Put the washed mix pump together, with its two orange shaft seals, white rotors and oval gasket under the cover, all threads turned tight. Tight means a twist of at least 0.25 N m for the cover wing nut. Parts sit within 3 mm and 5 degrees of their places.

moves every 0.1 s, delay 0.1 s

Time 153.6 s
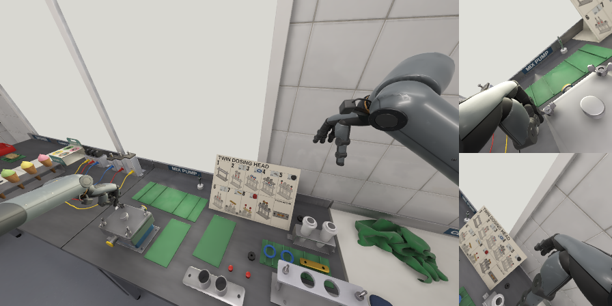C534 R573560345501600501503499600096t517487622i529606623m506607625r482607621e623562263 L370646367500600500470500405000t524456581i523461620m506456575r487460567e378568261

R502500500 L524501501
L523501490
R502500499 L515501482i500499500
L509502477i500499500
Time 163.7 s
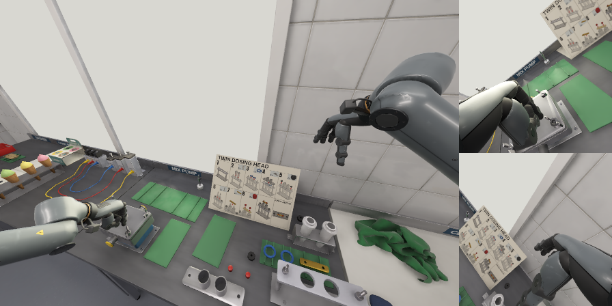C534 R573560345500600500503500600096t517487622i529606623m506607625r482607621e623562263 L397638335499600500480499402000t523456581i523453624m506456575r487460567e377537241

L496504495501483500500
L496503495501485500500
L497502496500488500500
L499504497500492500500
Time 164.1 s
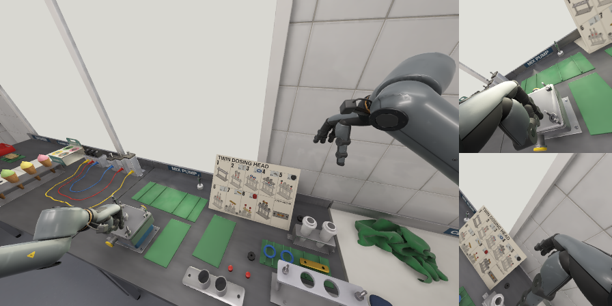C534 R573560345500600500503500600096t517487622i529606623m506607625r482607621e623562263 L395640333499600500504500400000t523456581i523453624m506456575r487460567e377537241

L500507499500495500500
L499511499500497500500
L500513501
L506509507
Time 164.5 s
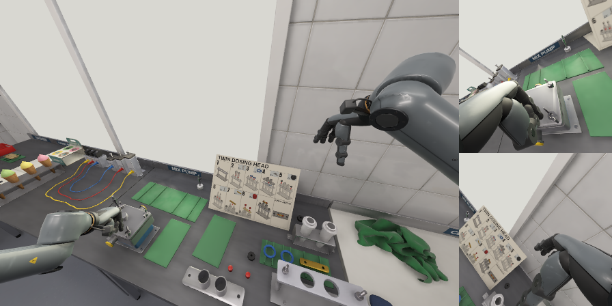C534 R573560345500600500503499600096t517487622i529606623m506607625r482607621e623562263 L395643332500600500513500401000t523456581i523453624m506456575r487460567e376539241

L512503513
L519499509
L523499501
L521499490
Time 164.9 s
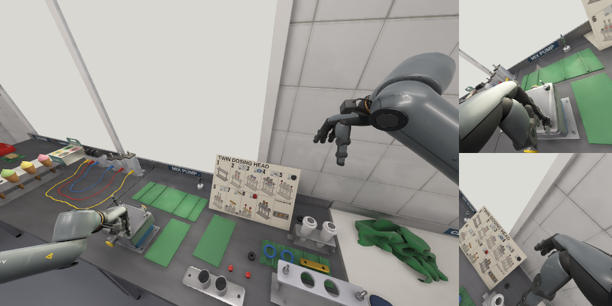C534 R573560345501600500503499600096t517487622i529606623m506607625r482607621e624562263 L400645335499600500514500401000t523457581i523453624m506456575r487460567e375545243

L514499480
L500500477i500501500
L489500479
L481500488
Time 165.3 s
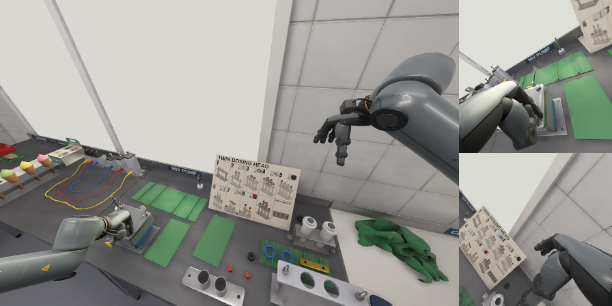C534 R573560345500600500503500600096t517487622i529606623m506607625r482607621e623562263 L404645329499600500513501401000t523456581i524451624m506456575r487460567e375541241

L476501499i500503499
L479501511
R498500501 L485501519
R499500501 L498500523
